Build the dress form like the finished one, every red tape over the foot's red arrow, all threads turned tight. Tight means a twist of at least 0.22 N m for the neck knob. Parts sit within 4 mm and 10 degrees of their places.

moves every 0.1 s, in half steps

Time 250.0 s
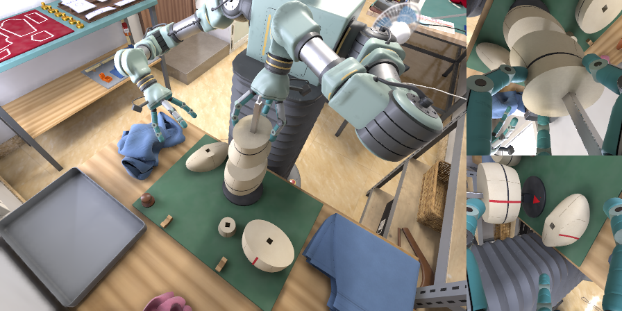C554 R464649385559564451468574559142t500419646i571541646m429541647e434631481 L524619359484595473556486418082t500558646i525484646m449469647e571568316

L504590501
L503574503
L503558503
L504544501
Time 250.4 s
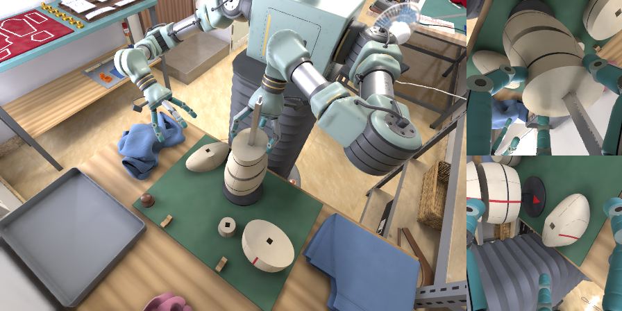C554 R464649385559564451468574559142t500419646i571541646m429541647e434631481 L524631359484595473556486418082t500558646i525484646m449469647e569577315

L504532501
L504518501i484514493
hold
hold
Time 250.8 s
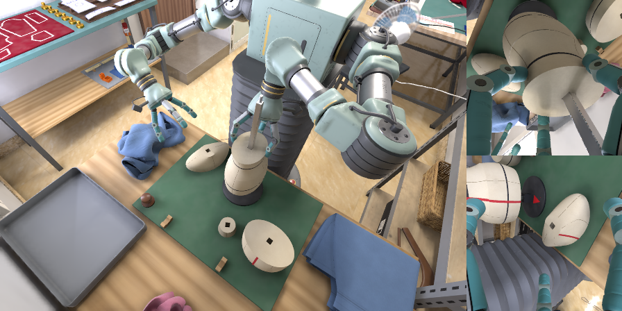C554 R464649385559564451468574559142t500419646i571541646m429541647e434631481 L524634359484595473556486418082t500558646i525484646m449469647e569580315

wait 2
Lt500484499i492507497m516513499
Lt500499500i499500500m500500501
L504498501t500501500i501499500m499499500
Lt500502500i502499500m498499500
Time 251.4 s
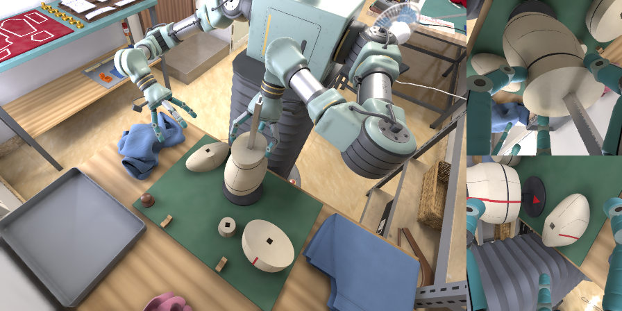C554 R464649385559564451468574559142t500419646i571541646m429541647e434631481 L524634359484595473556486418086t500560646i525483646m447468647e569580315

L504496501t500503500i504499500m498499500
L504494501t500507500i512495500m494497500
L505482505t500514500i525487501m486493500
L508470508t500519500i536480501m485493500
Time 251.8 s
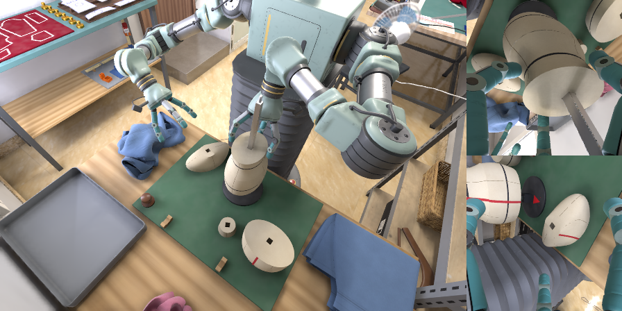C554 R464649385559564451468574559142t500419646i571541646m429541647e434631481 L524634359484595473556486418098t500566646i533480646m442465647e569580315

L511450513498502500500t500515500i533481500
L513434514499502498500t500506500
L515416514499504496500t500501500
L516408510500506492500
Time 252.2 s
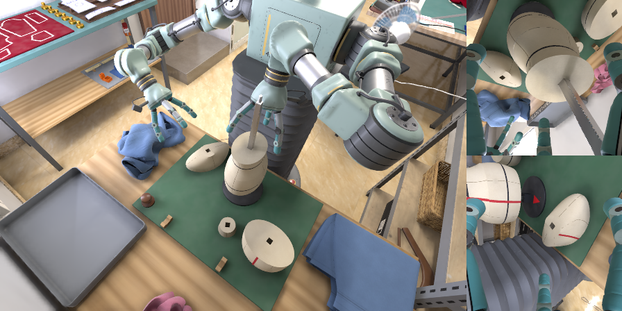C554 R464649385559564451468574559142t500419646i571541646m429541647e434631481 L526625361485595473555485418142t500582647i570459647m429459647e568573316

L517406506500508490500i501500500
L516414502501508488500
L513426499501508488500
L511440497500508490500
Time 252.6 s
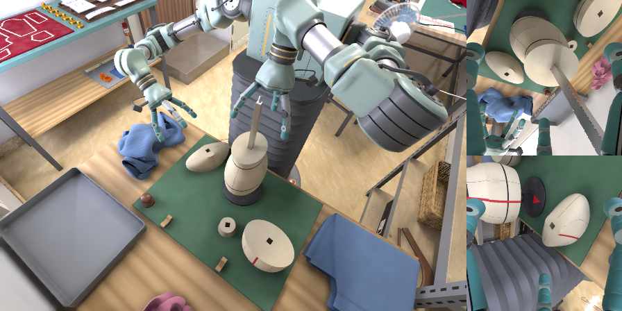C554 R464649385559564451468574559142t500419646i571541646m429541647e434631481 L528611362489596474550482415142t500583646i571459647m429459647e570562318

L507460498
hold
L504490501
hold
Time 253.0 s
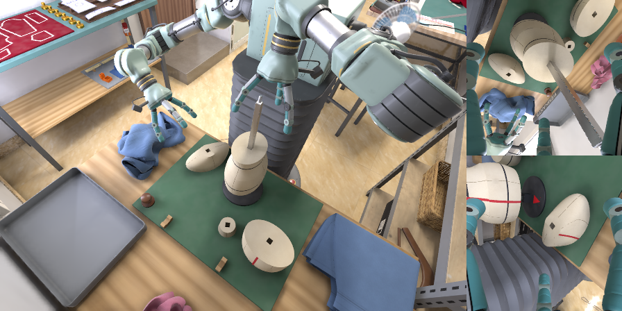C554 R464649385559564451468574559142t500419646i571541646m429541647e434631481 L528606362491596474548481414142t500583646i571459647m429459647e571558319

L504496501500500500500
hold
Lm500500499
L502498500t500504498i504498498m496498498
Lt500513492i512493492m487493492
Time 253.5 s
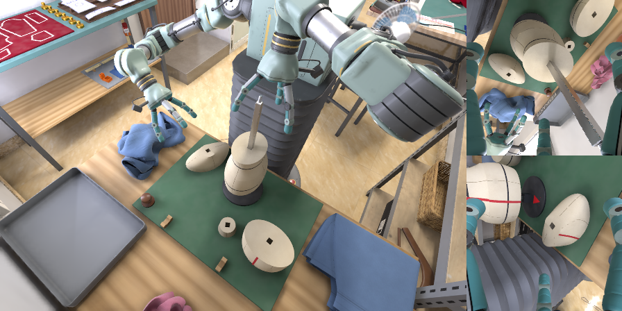C554 R464649385559564451468574559142t500419646i571541646m429541647e434631481 L529606362491596474548481414142t500583646i572458646m429459646e571558319

Lt500521485i519489486m480489486
Lt500522483i520489484m480488484
hold
Lt500506495
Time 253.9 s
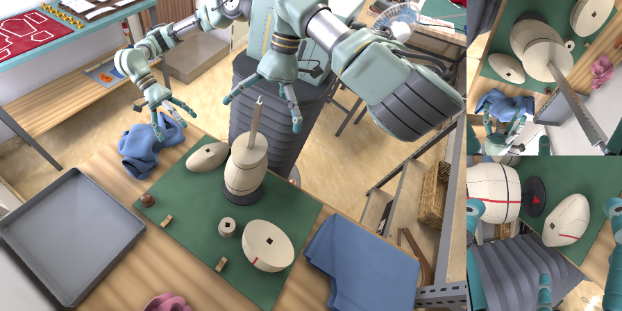C554 R464649385559564451468574559142t500419646i571541646m429541647e434631481 L528606362491596474548481414142t500609627i594446630m406446630e571558319

hold
hold
L505482497501502496500t500496503i496502503m504503503
L508462494502506492500t500488510i489506508m511507509e514478503
L508436483501508488500m511506508e525456508
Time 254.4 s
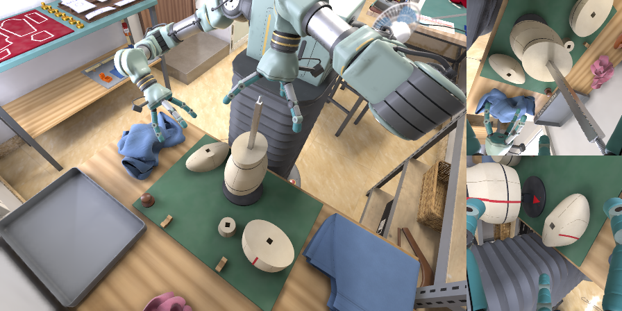C554 R464649385559564451468574559142t500419646i571541646m429541647e434631481 L529604361493596474546481414142t500604631i590448633m410448633e572556319

L509418473502512484500t500493505i496502502m504502502
L507410456502514482500t500496503i497502502m502501501
L502414441503516480500t500498501i496502502m504503503
L498434423503516480500t500493504i488507507m513508508
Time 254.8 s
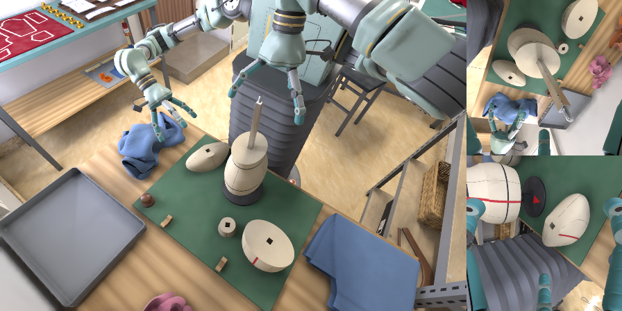C554 R464649385559564451468574559142t500419646i571541646m429541647e434631481 L529592355500597476538478410142t500596638i583452637m416451637e579546321

L493460410503514480500t500497502i496502503m504503503
L487494396503516480500t500501499i503498498m497498498
L481524384505518479500i506497497
L478552381505518479500
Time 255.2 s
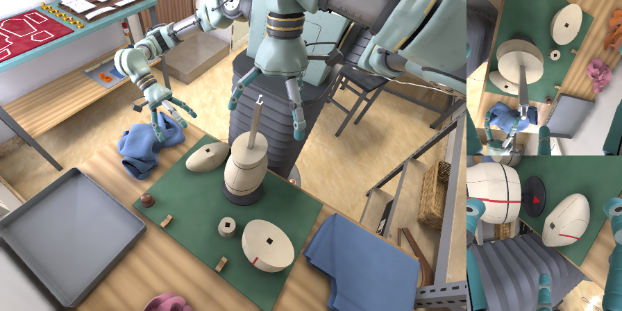C554 R464649385559564451468574559142t500419646i571541646m429541647e434631481 L527588340509597478528476407142t500595638i581453639m418453639e584541322

L475574383506520477500t500501500
L478592389506520477500
L480604396506520477500
L482612405508518477500
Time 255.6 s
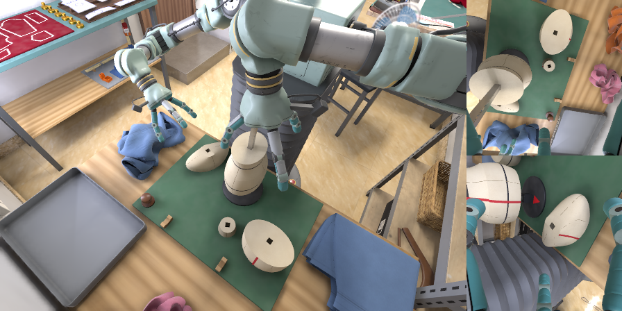C554 R464649385559564451468574559142t500419646i571541646m429541647e434631481 L523602322520596481514477404142t500596638i583452638m417452638e581547320

L485618412508518477500
L487624419510518478500
L490628425509518480500
L494632433509518480500
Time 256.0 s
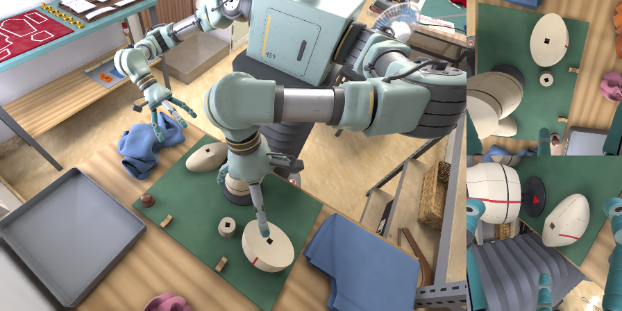C554 R464649385559564451468574559142t500419646i571541646m429541647e434631481 L521621308531594484502482402142t500596638i583452638m417452638e573557318

L498636442509518480500
L506638452511516480500
L512638462511516482500
L516630475510514484500
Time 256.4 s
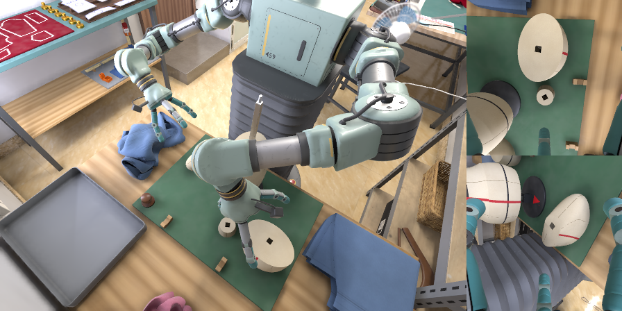C554 R464649385559564451468574559142t500419646i571541646m429541647e434631481 L521643300540591486492489401142t500596638i583452638m417452638e565571318

L522620487507512487500
L525602500504508491500
L527586507503506495500
L526564511
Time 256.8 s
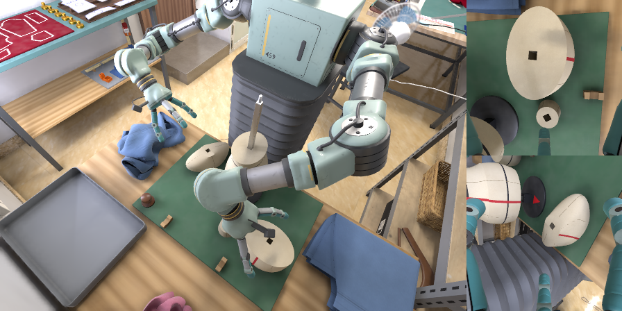C554 R464649385559564451468574559142t500419646i571541646m429541647e434631481 L524661298545588487486493401142t500596638i583452638m417452638e563583318

L524548512e514542495
L516528510
L510514509
hold
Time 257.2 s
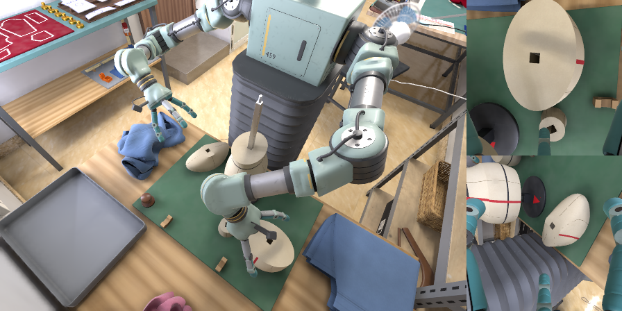C554 R464649385559564451468574559142t500419646i571541646m429541647e434631481 L527667300545588487485494401142t500596638i583452638m417452638e565588317

hold
hold
hold
L513516499t500494504i495503504m504502504
L522534495
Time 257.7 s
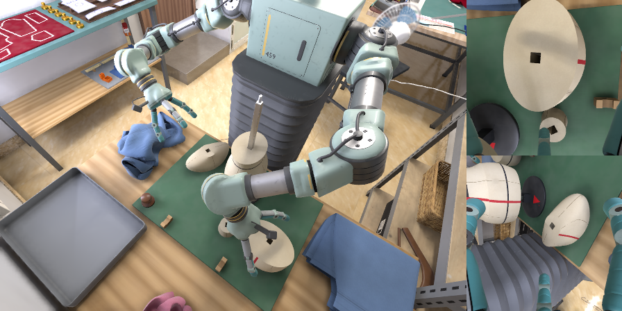C554 R464649385559564451468574559142t500419646i571541646m429541647e434631481 L527668300545588487485493401142t500594639i582453639m417452638e565588317

L531548493t500495504i495503504m505503504
L532552494t500496502i495502503m507504504
L530550495t500496502i495502503m507505504
L530554495t500496502i495502503m506505505
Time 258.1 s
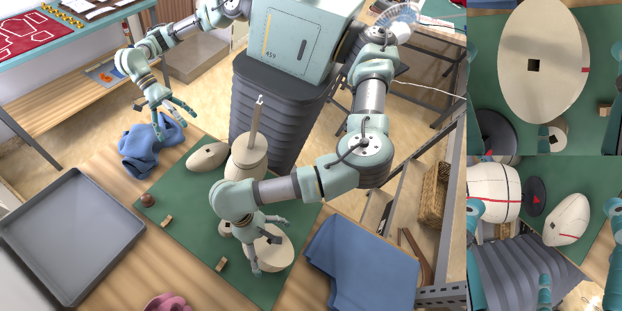C554 R464649386559564451468574559142t500419646i571541646m429541647e434631481 L530672299541591489486494401142t500588643i576456643m418452639e570591315

L525552498i496502503m506505505
Lt500498501i496502502m508506505
L517542504t500498501i496503501m510508507
Lt500498501i496503501
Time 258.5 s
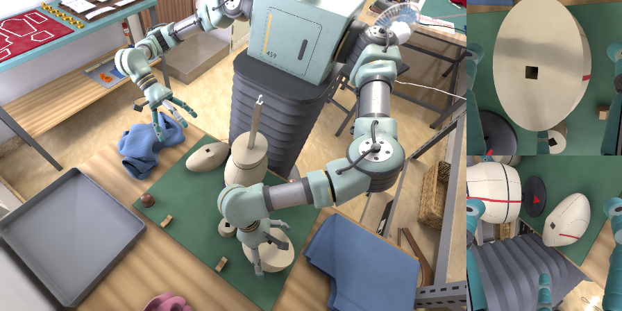C554 R465649385559564451468574559142t500419646i571541646m429541647e434631481 L531674298536593492486497401142t500585645i571459646m416448637e574593314

Li495503500m509508507
Lt500499501i495503500m498502499
Lt500499501i496503500m497501497
Lt500499501i496503500
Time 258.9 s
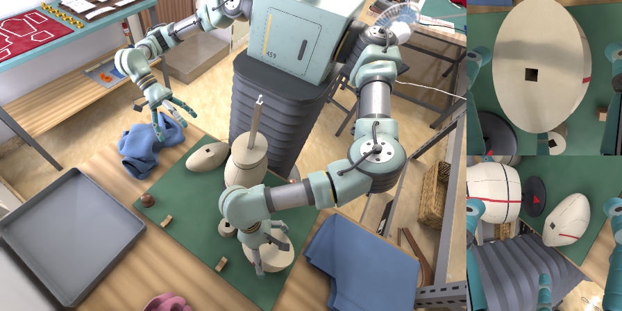C554 R464649385559564451468574559142t500419646i571541646m429541647e434631481 L532674297536593492486497401142t500583646i564463647m414447635e575593314

L510534511t500498501i496502500m501504501
Lt500497500i496502500m504505504
Li496502500
Li496502500m504505504
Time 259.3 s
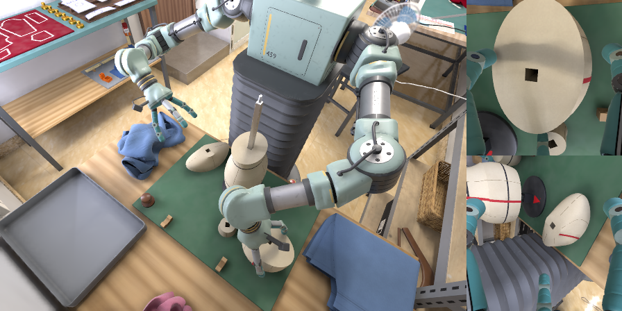C554 R464649385559564451468574559142t500419646i571541646m429541647e434631481 L532674297536593492486497401142t500580647i559466647m414448634e574593314

Li496502500
Li496502500m503505504
Lt500499500i496503500
Lt500495500i496503500m499502500
Li495503500
Lt500496500i495502500
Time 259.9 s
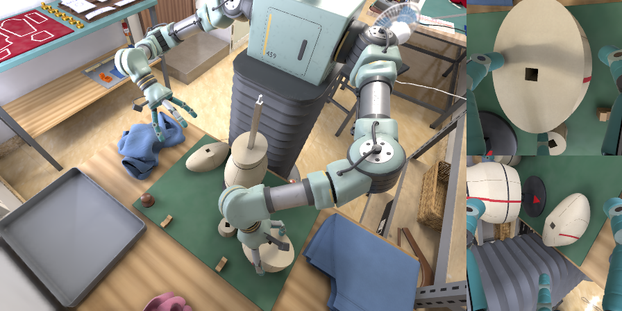C554 R464649385559564451468574559142t500419646i571541646m429541647e434631481 L531674298536593492486497401140t500575646i552471646m415448634e574593314

Lt500497500i495502500
Li495502500
Lt500498500i495503500
Li495503500
Lt500499500i495503500
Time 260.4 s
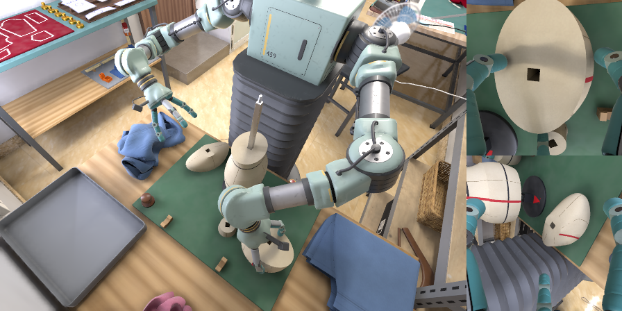C554 R464649385559564451468574559142t500419646i571541646m429541647e434631481 L531674298536593492487497401136t500572647i549472646m415448634e574593314

Lt500499500i494503500
Lt500499500
Lt500499500
Lt500501500i494502501
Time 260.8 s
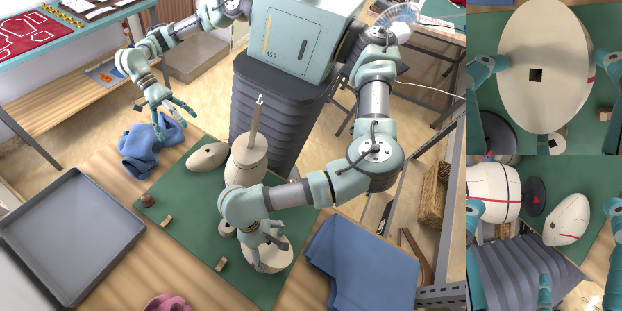C554 R464649385559564451468574559142t500419646i571541646m429541647e434631481 L531674298537593492487497401134t500570647i548473646m415448635e574593314

Lt500504500i494502501
Lm499502500
hold
Li495502500
